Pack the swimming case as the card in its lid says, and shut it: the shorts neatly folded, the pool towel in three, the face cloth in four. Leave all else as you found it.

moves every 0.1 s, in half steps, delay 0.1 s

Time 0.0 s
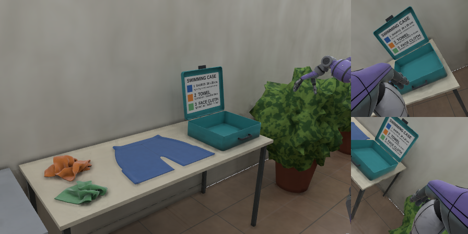C519 R801597789500600500419500558096t515488623i521606624m504606625r487607622e855582833 L711610720500600500581500441096t515512623i521394624m504394625r487393622e769587646

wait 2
B500502499
B500504498
B500507497
B500509496
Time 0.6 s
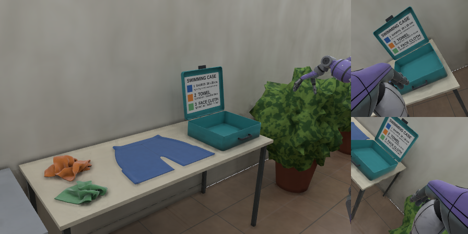C519 R800597789500600500419500559096t515488623i521606624m504606625r487607622e854582833 L711610720500600500581500441096t515512623i521394624m504394625r487393622e768587646

B500511495
B500512495
B500514494
B500516492
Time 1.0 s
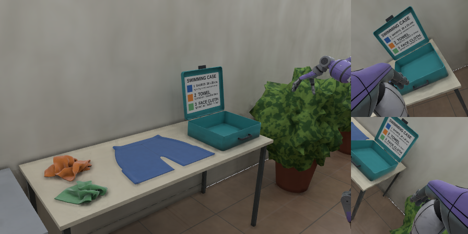C519 R799597786500600500420500560096t515488623i521606624m504606625r487607622e853582829 L708610718500600500580500440096t515512623i521394624m504394625r487393622e764587644

B501518491
B501520491
B500522490
B500524489
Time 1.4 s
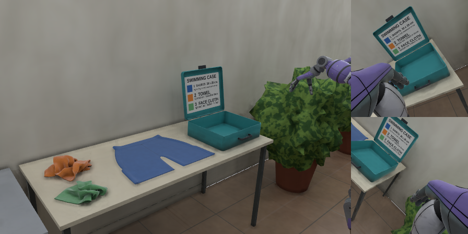C519 R795597781500600500422500562096t515488623i521606624m504606625r487607622e851582823 L703610716500600500578500438096t515512623i521394624m504394625r487393622e758587640

B500525488
B500527488
B501529487
B501530486
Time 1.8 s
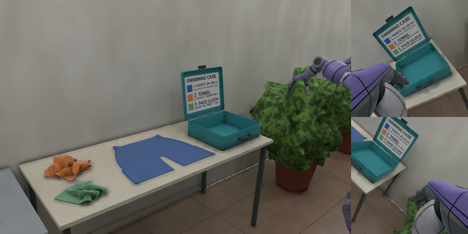C519 R791597774500600500424500565096t515488623i521606624m504606625r487607622e848582815 L696610713500600500576500435096t515512623i521394624m504394625r487393622e749587635

B501531486
B500532485
B500533485
B501535484
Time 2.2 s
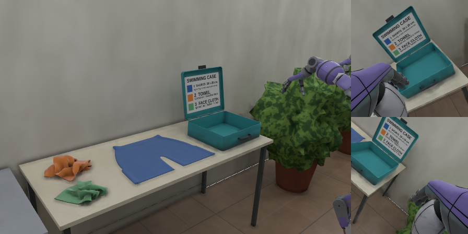C519 R785597766500600500427500568096t515488623i521606624m504606625r487607622e844582805 L687610709500600500573500432096t515512623i521394624m504394625r487393622e737586629

B501536483
B501537483
B501538483
B501539482
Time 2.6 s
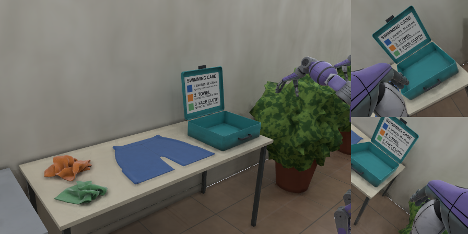C519 R777597758500600500430500572096t515488623i521606624m504606625r487607622e839582793 L677610705500600500570500428096t515512623i521394624m504394625r487393622e723587623

B501539482
B501540481
B501540481
B501540482
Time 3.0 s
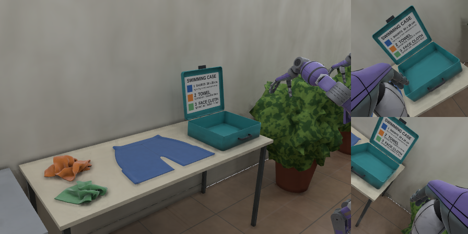C519 R769597748500600500434500576096t515488623i521606624m504606625r487607622e832582781 L666610702500600500565500424096t515512623i521394624m504394625r487393622e707586617

B501540482
B501541481
B501542480
B501542481
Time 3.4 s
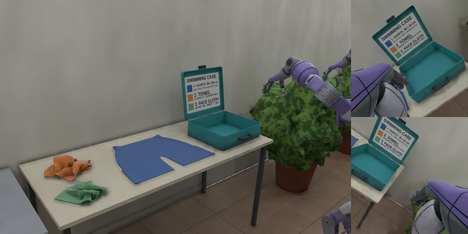C519 R760597740500600500439500579096t515488623i521606624m504606625r487607622e825582768 L655610699500600500561500421096t515512623i521394624m504394625r487393622e691586612

B500541481
B500540481
B501540482
B501540482
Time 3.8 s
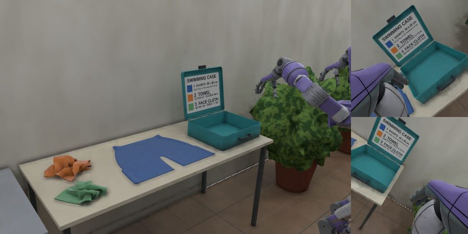C519 R750597731500600500443500582096t515488623i521606624m504606625r487607622e817582756 L643610696500600500556500417096t515512623i521394624m504394625r487393622e674587608

B501540482
B501538482
B501537483
B501537483
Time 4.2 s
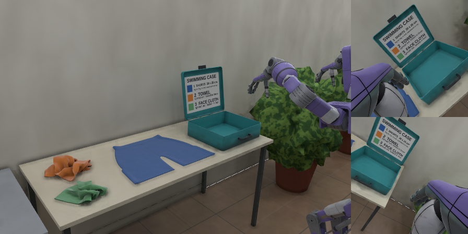C519 R740597724500600500448500585096t515488623i521606624m504606625r487607622e808582745 L631610695500600500552500415096t515512623i521394624m504394625r487393622e658587605

B501536483
B501534484
B500533485
B500533485
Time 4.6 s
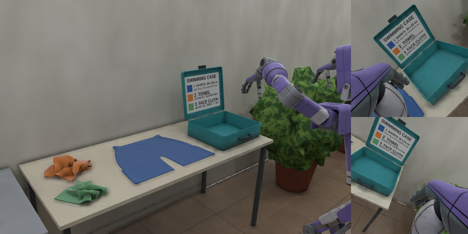C519 R731597718500600500452500588096t515488623i521606624m504606625r487607622e800582735 L621610694500600500548500412096t515512623i521394624m504394625r487393622e642587603

B501531486
B501529487
B500527487
B500526487
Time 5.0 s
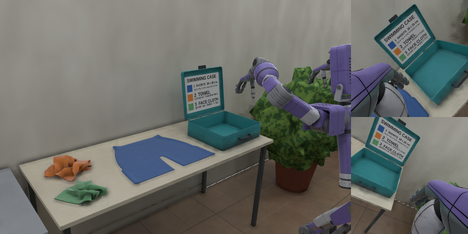C519 R723597713500600500456500590096t515488623i521606624m504606625r487607622e792582727 L612610694500600500544500410096t515512623i521394624m504394625r487393622e629587602

B500525488
B501524490
B501522491
B500519491
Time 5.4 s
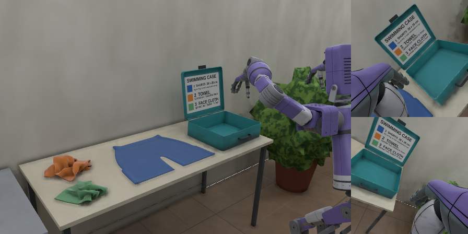C519 R717597709500600500459500591096t515488623i521606624m504606625r487607622e786582721 L605610694500600500541500409096t515512623i521394624m504394625r487393622e619586601

B500517492
B500516493
B500514494
B500512494
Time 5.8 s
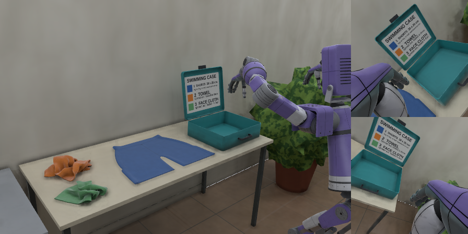C519 R712597706500600500461500592096t515488623i521606624m504606625r487607622e781582716 L600610694500600500539500408096t515512623i521394624m504394625r487393622e611587601

B500509495
B500507496
B500505498
B500503499
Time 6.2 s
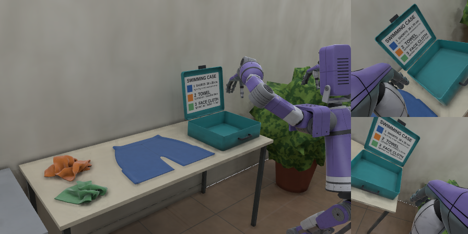C519 R710597705500600500462500593096t515488623i521606624m504606625r487607622e779582714 L597610694500600500538500407096t515512623i521394624m504394625r487393622e607587601

hold
hold
hold
hold
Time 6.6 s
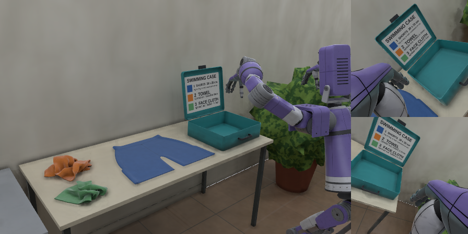C519 R710597705500600500462500593096t515488623i521606624m504606625r487607622e778582713 L597610694500600500537500407096t515512623i521394624m504394625r487393622e606587601

B500502499
B500504498
B500506497
B500508497
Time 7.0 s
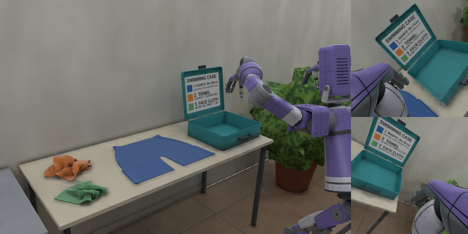C519 R709597704500600500463500593096t515488623i521606624m504606625r487607622e778582713 L596610694500600500537500407096t515512623i521394624m504394625r487393622e606587601

B500510496
B500512495
B500514494
B500516493
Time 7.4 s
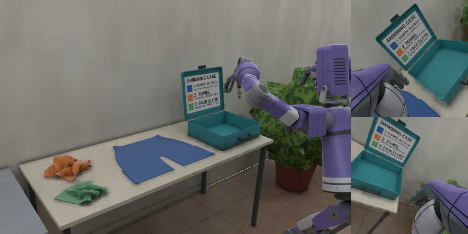C519 R706597703500600500464500593096t515488623i521606624m504606625r487607622e775582711 L593610694500600500536500407096t515512623i521394624m504394625r487393622e602587601

B500517492
B500519492
B500521491
B500522490
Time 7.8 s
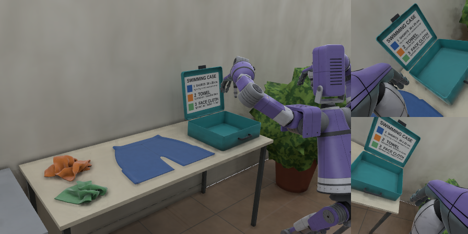C519 R701597700500600500466500594096t515488623i521606624m504606625r487607622e771582707 L588610694500600500534500406096t515512623i521394624m504394625r487393622e594587601

B500524489
B500526489
B500528489
B500528488
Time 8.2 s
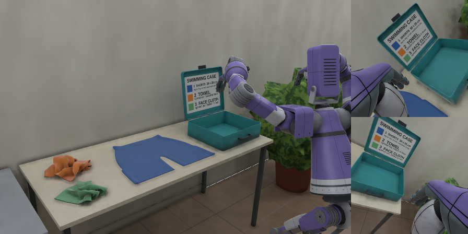C519 R694597697500600500469500595096t515488623i521606624m504606625r487607622e764582702 L581610695500600500531500405096t515512623i521394624m504394625r487393622e584587601

B500530487
B501531486
B501534485
B500534485
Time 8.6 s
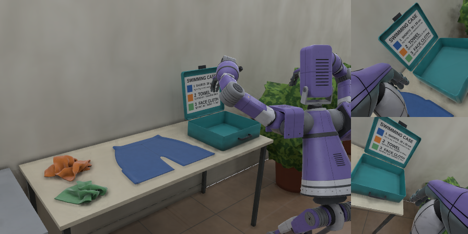C519 R685597694500600500473500596096t515488623i521606624m504606625r487607622e755582695 L572610696500600500527500404096t515512623i521394624m504394625r487393622e572586602

B500535485
B500536485
B500536484
B500538483
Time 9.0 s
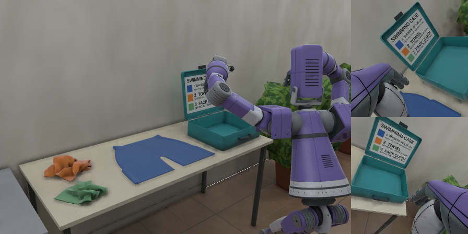C519 R674597690500600500477500597096t515488623i521606624m504606625r487607622e744582688 L561610697500600500522500403096t515512623i521394624m504394625r487393622e557586603

B501539483
B501539483
B500539483
B500540483
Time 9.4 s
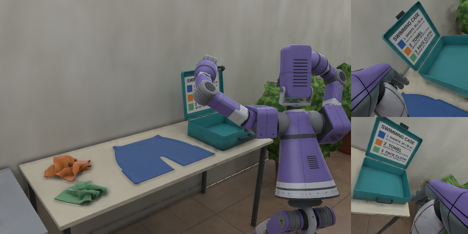C519 R662597686500600500483500598096t515488623i521606624m504606625r487607622e733582681 L549610699500600500517500402096t515512623i521394624m504394625r487393622e541586606

B500541483
B501541482
B501541482
B501542482
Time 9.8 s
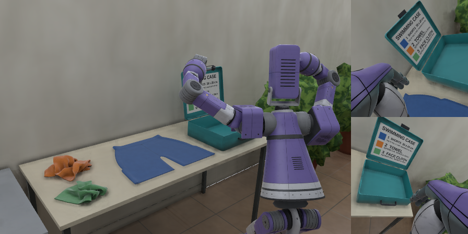C519 R649597683500600500488500599096t515488623i521606624m504606625r487607622e720582675 L538610702500600500512500401096t515512623i521394624m504394625r487393622e525586609

B500541482
B500541482
B500540483
B500540483
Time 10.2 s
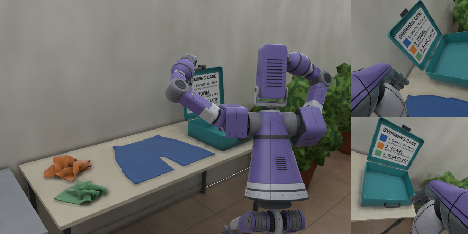C519 R636597681500600500493500600096t515488623i521606624m504606625r487607622e706582668 L526610706500600500507500400096t515512623i521394624m504394625r487393622e508586614

B501540483
B501540482
B500538483
B500539483
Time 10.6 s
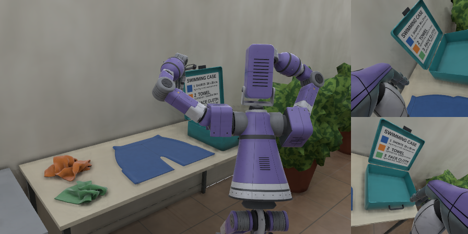C519 R623597679500600500498500600096t515488623i521606624m504606625r487607622e693582663 L514610710500600500501500400096t515512623i521394624m504394625r487393622e492586619

B500538484
B501537484
B501536484
B500535485
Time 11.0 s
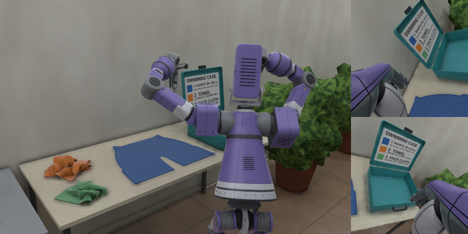C519 R612597678500600500503500600096t515488623i521606624m504606625r487607622e680582659 L504610714500600500497500400096t515512623i521394624m504394625r487393622e477587624

B500533486
B500533486
B500531486
B500529487
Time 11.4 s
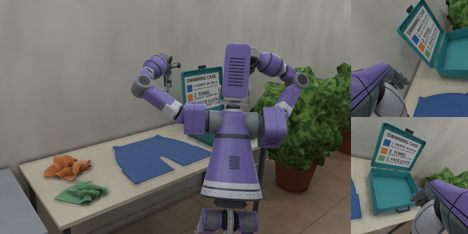C519 R601597678500600500508500600096t515488623i521606624m504606625r487607622e668582655 L495610718500600500492500400096t515512623i521394624m504394625r487393622e464586630

B500528488
B500527489
B500525489
B501524489
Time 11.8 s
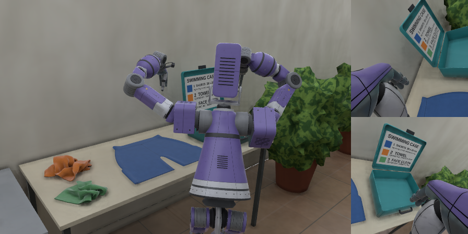C519 R592597678500600500511500599096t515488623i521606624m504606625r487607622e658582653 L488610722500600500489500401096t515512623i521394624m504394625r487393622e453587635

B501522490
B500520491
B500519492
B500517493
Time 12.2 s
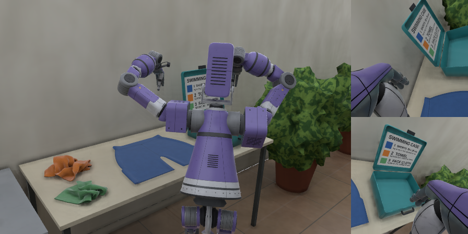C519 R585597678500600500514500599096t515488623i521606624m504606625r487607622e650582651 L483610726500600500486500401096t515512623i521394624m504394625r487393622e445587640

B500515494
B500513494
B500511495
B500509496
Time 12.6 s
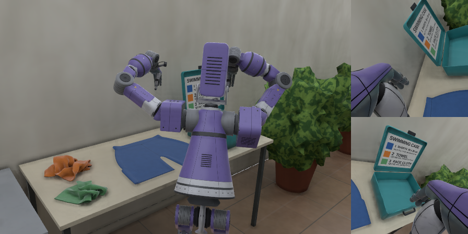C519 R580597679500600500516500599096t515488623i521606624m504606625r487607622e644582650 L479610728500600500484500401096t515512623i521394624m504394625r487393622e439587643

B500507497
B500505498
hold
hold
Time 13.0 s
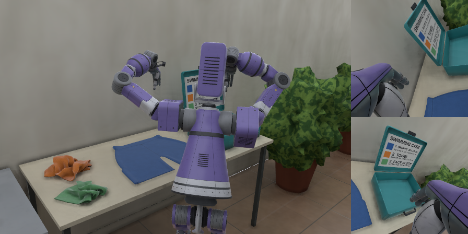C519 R578597679500600500517500599096t515488623i521606624m504606625r487607622e642582650 L477610729500600500483500401096t515512623i521394624m504394625r487393622e436587644

hold
hold
R496502500499500502500
R489508499495498506500
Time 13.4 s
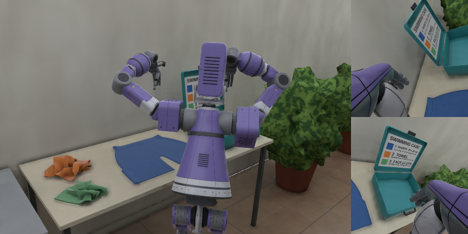C519 R579597679500600500517500599096t515488623i521606624m504606625r487607622e642582650 L477610729500600500483500401096t515512623i521394624m504394625r487393622e436587644

R480518494489496512500e503508504
R471524490483496520500e504510505
R461530484475496527500e507516508
R453532478469496534500e508522511
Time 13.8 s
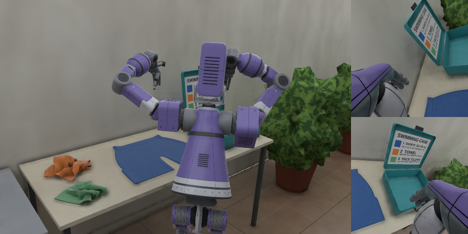C519 R573601677488599490514512598096t515488623i521606624m504606625r487607622e642584651 L477610729500600500483500401096t515512623i521394624m504394625r487393622e436587644

R445530472462500539500e510526512
R439524462452502545500e510528512
R432516454442506551500e512532513
R429502450433512556500e513538514
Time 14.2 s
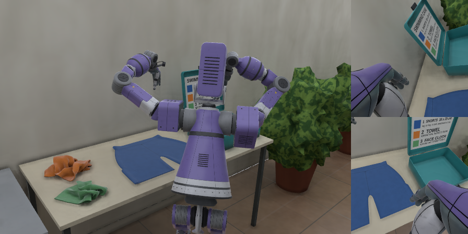C519 R559606668460583461505544589096t515488623i521606624m504606625r487607622e644589653 L477610729500600500483500401096t515512623i521394624m504394625r487393622e436587645

R428482452422518559500e513542514
R432462458411524560500e513546514
R439440475400530559500e513550514
R449424499390534556500e518552509
